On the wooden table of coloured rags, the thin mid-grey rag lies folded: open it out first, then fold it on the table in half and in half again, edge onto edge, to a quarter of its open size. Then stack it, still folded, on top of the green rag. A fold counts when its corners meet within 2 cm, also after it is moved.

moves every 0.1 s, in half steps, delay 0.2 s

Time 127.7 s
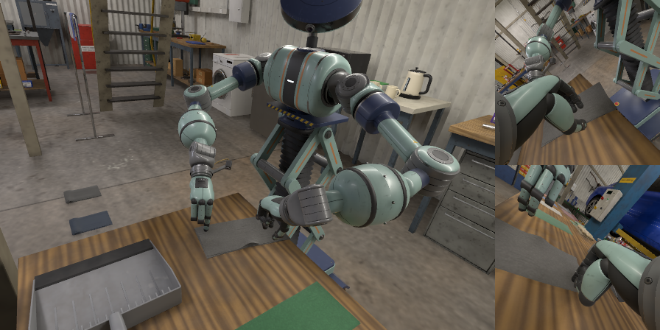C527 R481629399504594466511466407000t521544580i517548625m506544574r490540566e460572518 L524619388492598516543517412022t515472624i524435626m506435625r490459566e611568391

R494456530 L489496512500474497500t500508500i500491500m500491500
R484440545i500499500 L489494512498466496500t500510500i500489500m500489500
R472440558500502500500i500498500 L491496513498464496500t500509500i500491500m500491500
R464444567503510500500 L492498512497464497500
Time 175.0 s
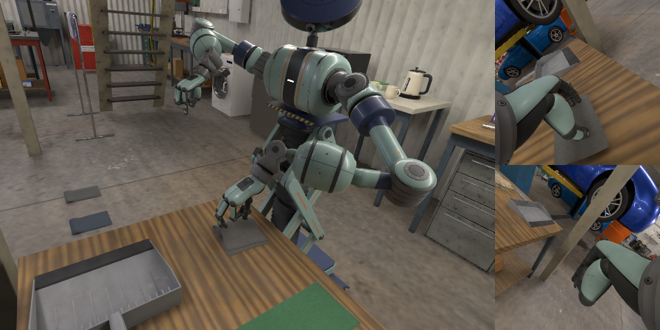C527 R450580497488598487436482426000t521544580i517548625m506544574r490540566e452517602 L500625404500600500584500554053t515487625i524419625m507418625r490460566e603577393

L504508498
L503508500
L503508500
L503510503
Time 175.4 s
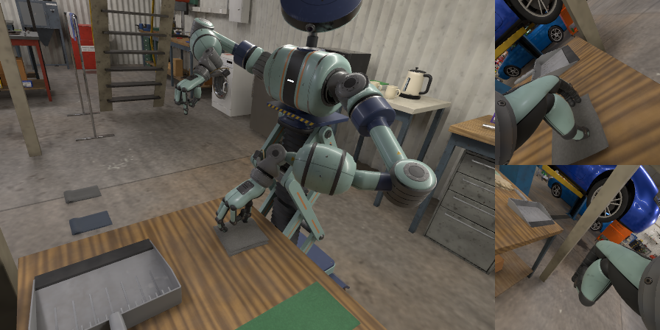C527 R450580497488598487436482426000t521544580i517548625m506544574r490540566e452517602 L501627403500600500584500554053t515487625i524419625m507418625r490460566e604578394

L503510503
L503498500
Li500499501
hold
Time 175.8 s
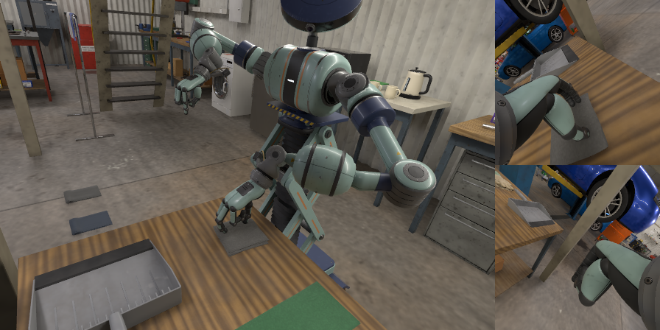C527 R450580497488598487436482426000t521544580i517548625m506544574r490540566e452517602 L501628404500600500584500554054t515488624i524419625m507418625r490460566e604578394

L503500503
hold
hold
Li500500499
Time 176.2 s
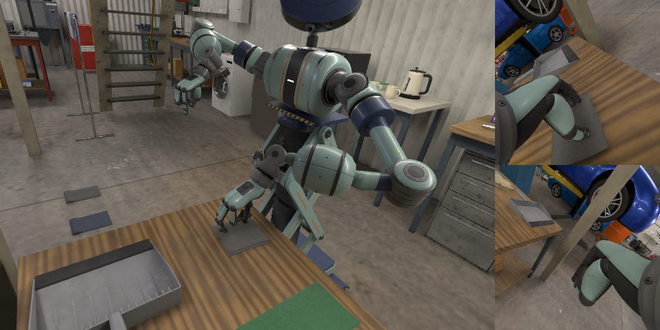C527 R450580497488598487436482426000t521544580i517548625m506544574r490540566e452517602 L501628403500600500584500554054t515488624i524419626m507418625r490460566e604578394

L501502501
L501504501499502501500
L503504503i499500500
L504504501
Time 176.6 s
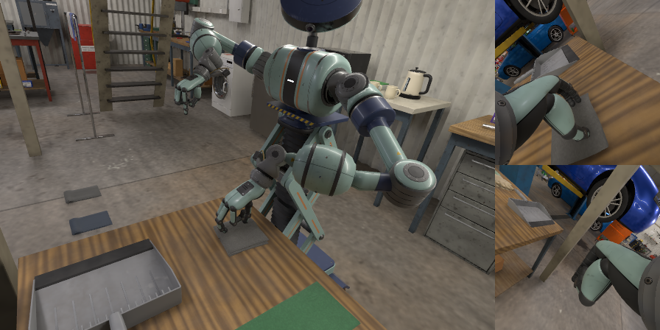C527 R450580497488598487436482426000t521544580i517548625m506544574r490540566e452517602 L501628403500600500584500554054t515488625i524419625m507418625r490460566e604578394

hold
hold
hold
L503506500500500497500
L503506500501500496500i501501500
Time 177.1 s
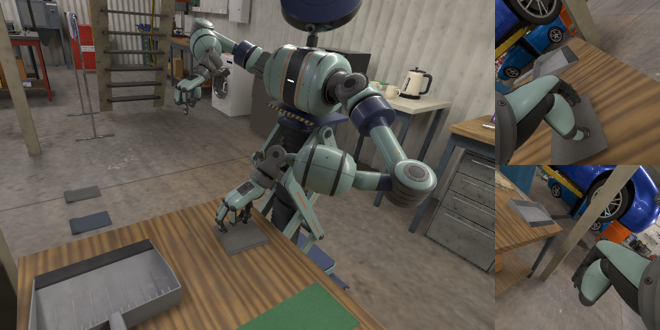C527 R450580497488598487436482426000t521544580i517548625m506544574r490540566e452517602 L501628404500600500585500553054t515488624i523419625m506418625r490460566e604578394

hold
hold
hold
L502504504500506500500
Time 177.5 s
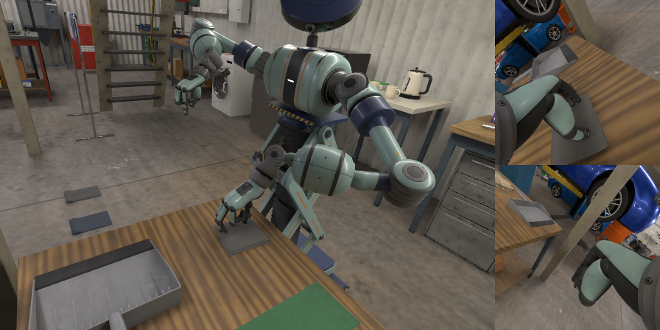C527 R450580497488598487436482426000t521544580i517548625m506544574r490540566e452517602 L501628403502600501585498553054t515488624i524419625m506418625r490460566e603578394

L498504514500520500500
L495504520500532500500i500500501
L494504524500536500500
L494504524500538500500
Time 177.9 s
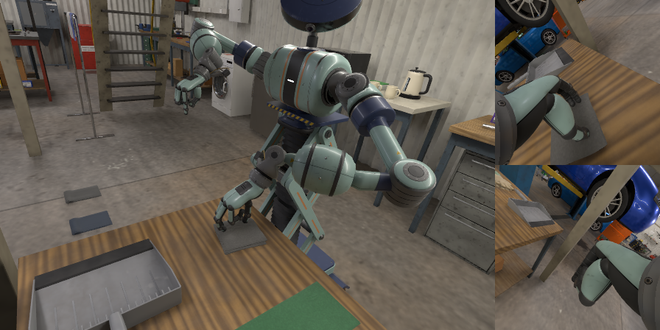C527 R450580497488598487436482426000t521544580i517548625m506544574r490540566e452517602 L500628405502600501589498545054t514488624i524419625m506419625r490460566e603578393

L494504524500538500500
L494504524500536500500t501500500
L494504524500536500500
L496504526500536500500i500500499
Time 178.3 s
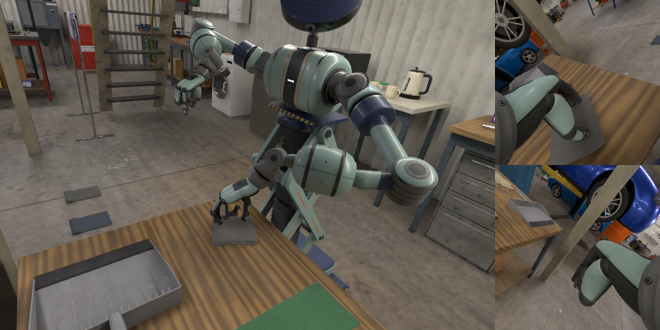C527 R450580497488598487436482426000t521544580i517548625m506544574r490540566e452517602 L498628410502600500598498518054t514488624i524419626m506419625r490460566e603576393

L496504526500536500500
L494504524500536500500i500499499
L494504524500536500500t502499500m499500500
L494504524500536500500
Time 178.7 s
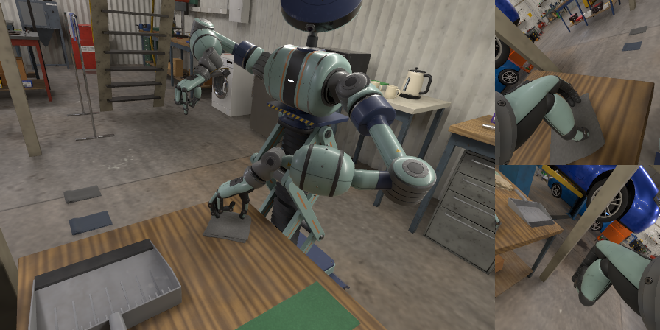C527 R450580497488598487436482426000t521544580i517548625m506544574r490540566e452517602 L497628415502600499600498491054t514488624i524419625m506419625r490460566e602576392

L494504524500538500500i500499501
L494504524500536500500
L494504524500536500500i501499501
L494504524501536499500m501500500
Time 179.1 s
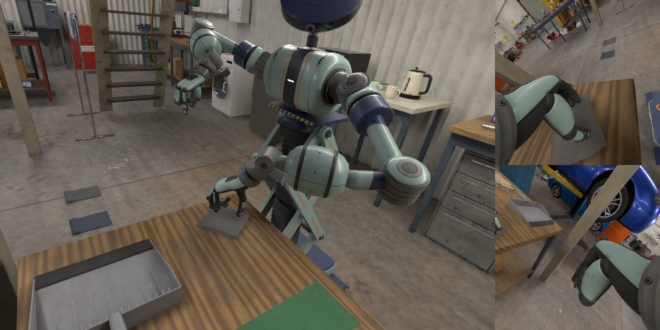C527 R450580497488598487436482426000t521544580i517548625m506544574r490540566e452517602 L495628419502600499594498465054t515488624i523419625m506419625r490460566e598576392

L494504524501536499500i501499500m501500501
L494504524500536500500
L494504524499538499500
L493504529499534499500m500499500
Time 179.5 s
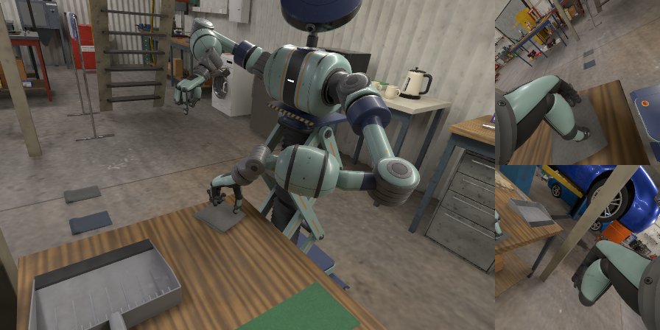C527 R450580497488598487436482426000t521544580i517548625m506544574r490540566e452517602 L493628424502600499581498441054t516488624i524419626m506419625r490460566e592577392

L492504533500526500500
L490504534500518500500t500498500
L492504533
L494504524t499498500
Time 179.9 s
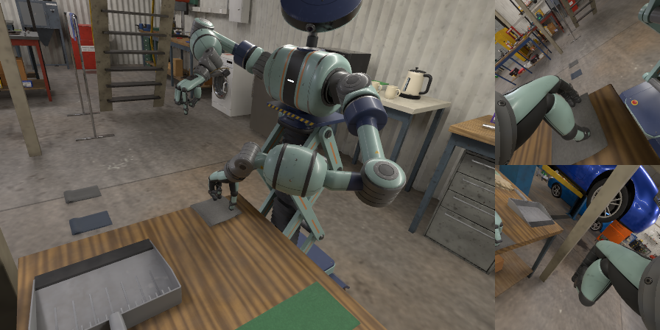C527 R450580497488598487436482426000t521544580i517548625m506544574r490540566e452517602 L491628430501600498566498425054t516488624i524419625m506419625r490460566e586578393

L498504514m500499500
L500504506m500499500
Li500499500
hold
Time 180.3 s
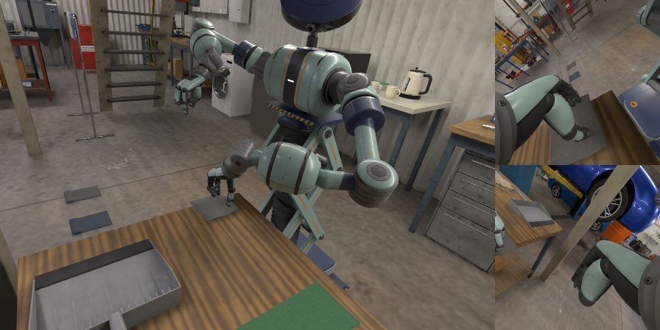C527 R450580497488598487436482426000t521544580i517548625m506544574r490540566e452517602 L489628434501600498564497424054t515488624i524419625m506418625r490460566e582580394

L502494504t500500501i500498500m500498500
L499472507
L489458512497502497500i500498500m500499500
L480458517490502493500t500501500i499500500m500501500
L474472520482502487500i500501500
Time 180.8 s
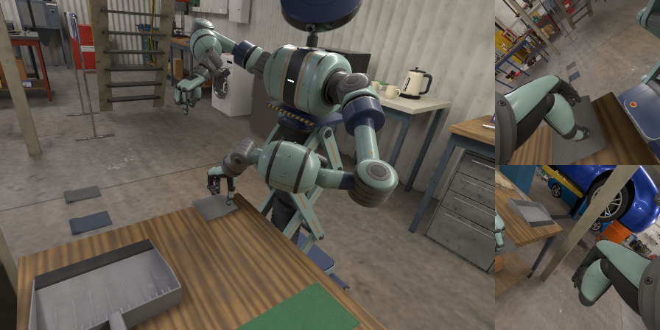C527 R450580497488598487436482426000t521544580i517548625m506544574r490540566e452517602 L489626435502600498564497424055t515488625i524417625m506417625r490460566e581579393

L471486517475504480500i500501500
L472494513471504479500
L472498510471504479500
L472500510471504479500
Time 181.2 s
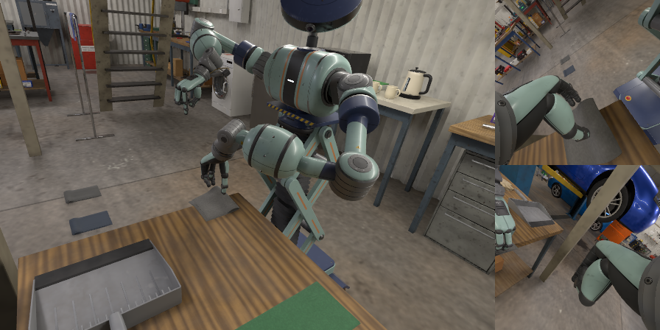C527 R450580497488598487436482426000t521544580i517548625m506544574r490540566e452517602 L484620438511598485561482423056t515488625i524417625m506418625r490460566e568575395

L474502511471504479500
L474504511471506479500
L475506510474506479500
L474520511472504480500
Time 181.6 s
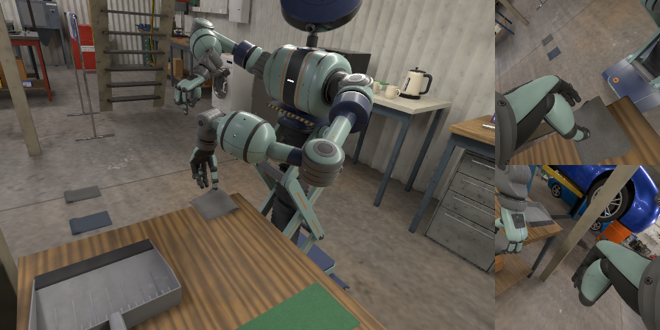C527 R450580497488598487436482426000t521544580i517548625m506544574r490540566e452517602 L478620439526589463554455429056t515489625i524417625m506418625r490460566e549571401

L472550515472502480500
L483568506477500484500
L505564486484500491500e479518529
L524544468491500495500
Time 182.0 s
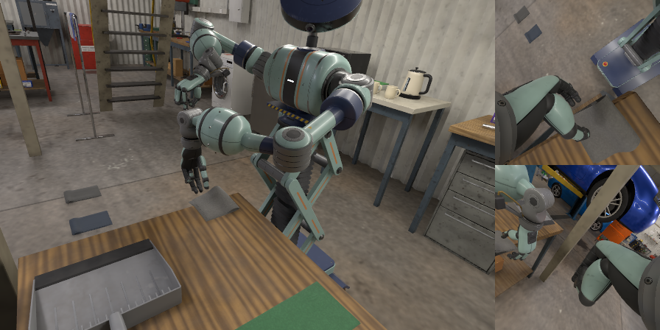C527 R450580497488598487436482426000t521544580i517548625m506544574r490540566e452517602 L472625440539574445542433439056t515489625i524417625m506418625r490460566e533569412

L531520463
L526504472
hold
hold
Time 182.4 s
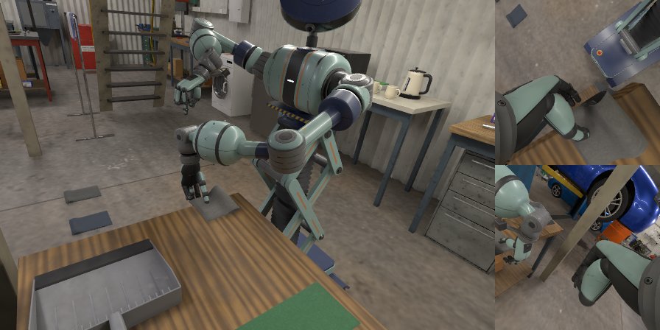C527 R450580497488598487436482426000t521544580i517548625m506544574r490540566e452517602 L475636434543567439538426445056t515489625i524417625m506418625r490460566e534572413

Lt501500499
hold
L504496501t500499500i500502500m500502500
L501490501499494501500t500496500i500505500m500505500
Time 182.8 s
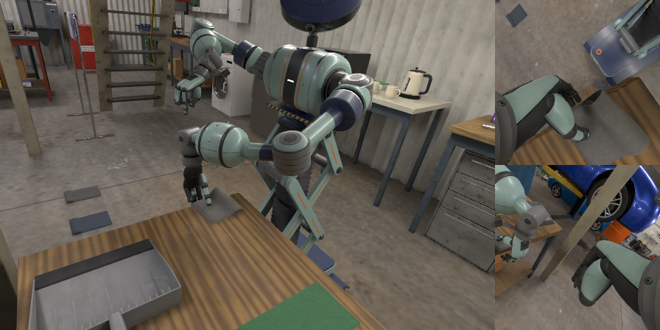C527 R449580497488598487436482426000t521544580i517548625m506544574r490540566e452517602 L476636433543567439538426445056t515489625i524417625m506418625r490460566e535572411

L499482501499488501500t500492500i500508500m500509500
L497480503t500490500i500510500m500511500
L500482503t500490500i500505500m500505500
L502482504t500497500i500505500m500505500
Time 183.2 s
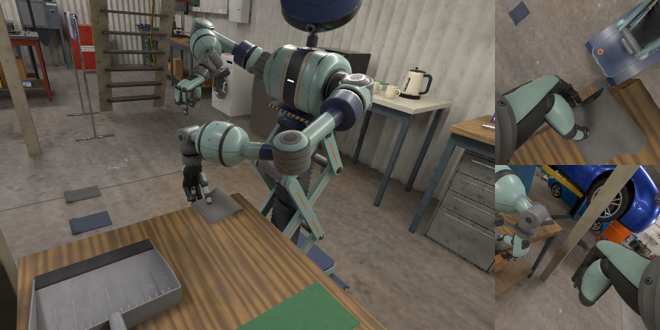C527 R450580497488598487436482426000t521544580i517548625m506544574r490540566e452517602 L476634433545567441541426447048t515486624i524422625m506422625r490460566e535571411

L502482504t500497500i500503500m500502500
L500482506t500499500i500502500
L500482506t500494499i500504499m500504499r500500499
L500484503t500499500i500501500m500501500r500500501
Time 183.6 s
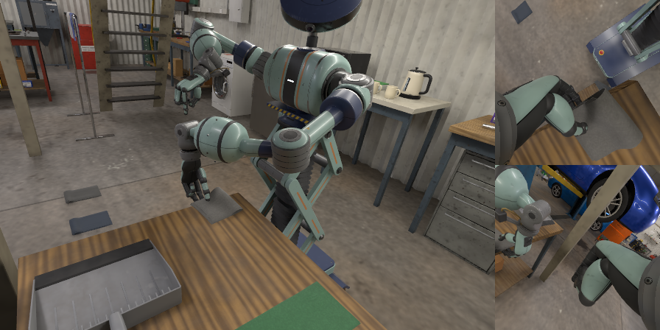C527 R450580497488598487436482426000t521544580i517548625m506544574r490540566e452517602 L475630433545567441542426447033t515478624i524429625m506430625r490460566e535570411

L503486500t500497500i500502500m500502500r500499500
L507486498t500501500i500499500m500498500r500500501
L508488497t500501500i500499500
hold
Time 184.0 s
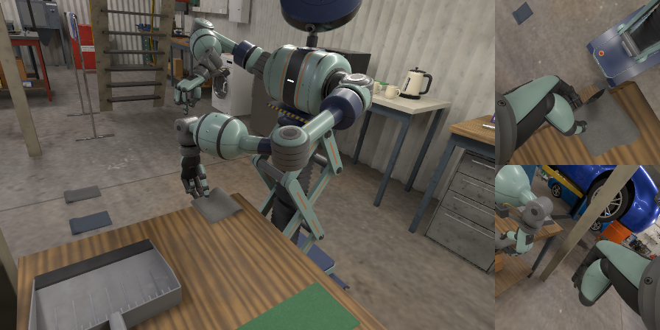C527 R450580497488598487436482426000t521544580i517548625m506544574r490540566e452517602 L475627433545567441542426447028t515475624i524431625m506432625r490460566e534568411

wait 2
Lt500497500i500503500m500503500
Lt500496500i500505500m500504500
Lm500504500
Lt500496500i500505500m500504500
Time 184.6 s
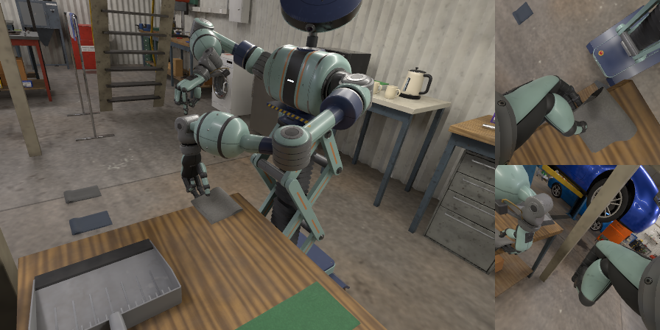C527 R450580497488598487436482426000t521544580i517548625m506544574r490540566e452517602 L476626433545567441542426447029t515475624i524431625m506431625r490460566e535568410

Li500505500m500504500
Lt500497500i500505500m500504500
Lt500497500i500505500m500505500
Lt500497500i500505500m500505500
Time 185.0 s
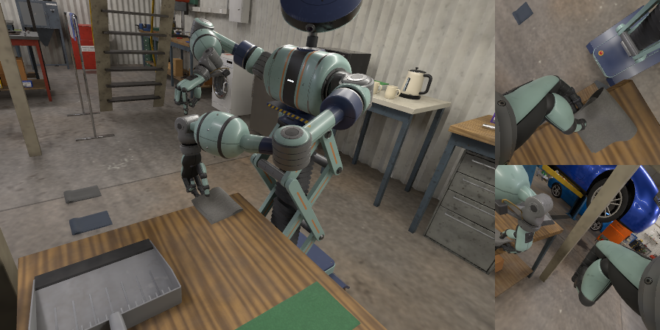C527 R450580497488598487436482426000t521544580i517548625m506544574r490540566e452517602 L476626433545567441542426447019t515470624i524437625m506436625r490460566e535568410

Lt500497500i500505500m500505500
Lt500496500i500506500m500505500
Li500506500m500505500
Lt499496500i500506500m500505500
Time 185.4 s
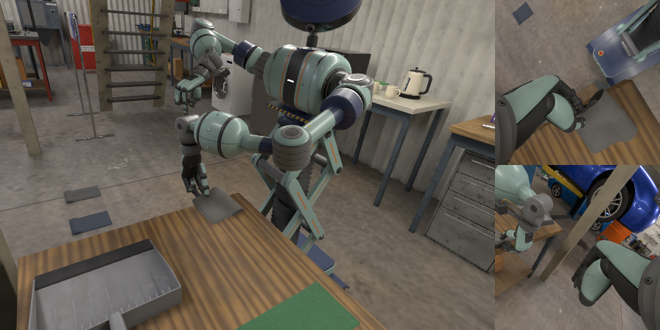C527 R450580497488598487436482426000t521544580i517548625m506544574r490540566e452517602 L476626433545567441542426447009t516467624i524443626m506442625r490460566e535568410

Lt499496500i499506499m500505500
Lt499495500i499506498m500506500
Lt500493499m500506499
Lt500493498m499503498
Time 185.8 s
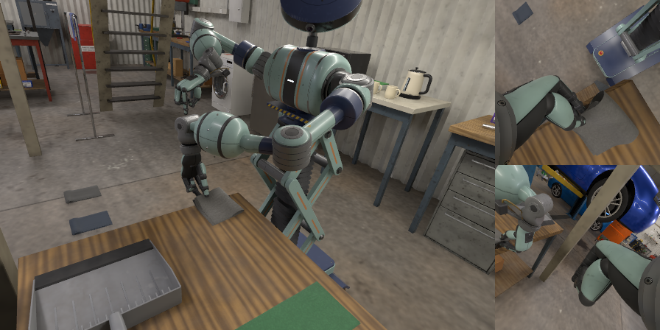C527 R450580497488598487436482426000t521544580i517548625m506544574r490540566e452517602 L476626433545567441542426447003t515466625i525448626m507447626r490460566e535568410

Lt501487496i498507498m499506496r500500498
Lt501482494i497509497m499508495r500500497
L503492500499498499500t501481493i496510496m499509495
L503482500497498497500r500500497
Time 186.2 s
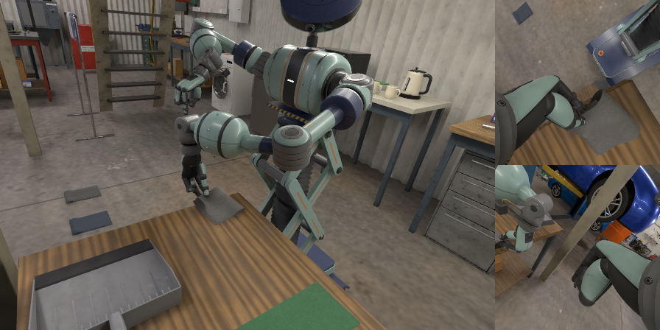C527 R450580497488598487436482426000t521544580i517548625m506544574r490540566e452517602 L476626433545567441542426447002t515466625i525449626m506448626r490460566e535568410

L503470503497500497500t501481494r500500497
L503460503496500496500
L503454503494500495500r500500497e479468511
L504456501494498495500e478458510
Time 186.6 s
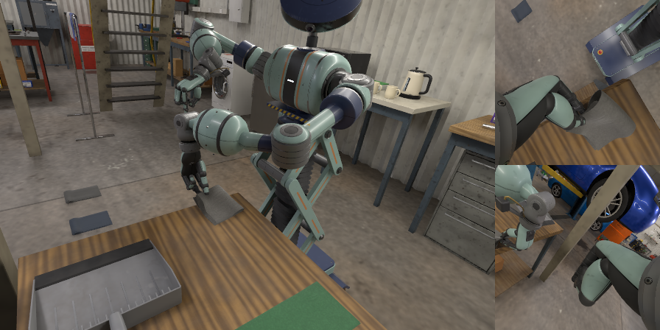C527 R450580497488598487436482426000t521544580i517548625m506544574r490540566e452517602 L476622432547566441541424449002t515466625i524450626m506448626r490460562e534566410

L503466500496498496500r500499497e481464509
L503484500r500499497
hold
Lr500499498
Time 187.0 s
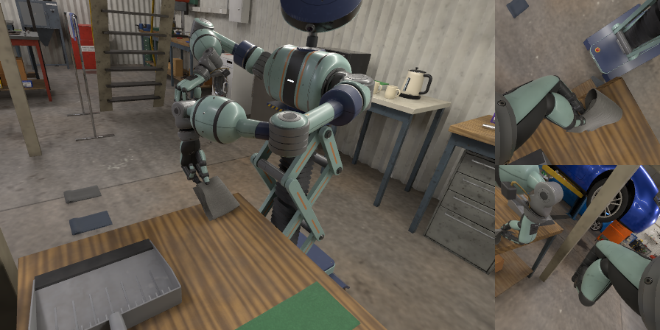C527 R450580497488598487436482426000t521544580i517548625m506544574r490540566e452518602 L476614432549561438538421452002t515465625i524449626m506448626r490460559e531558411

L503498503
Lr500498499
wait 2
L511474491497502497500e492472503
L520446478493504496500e502446491
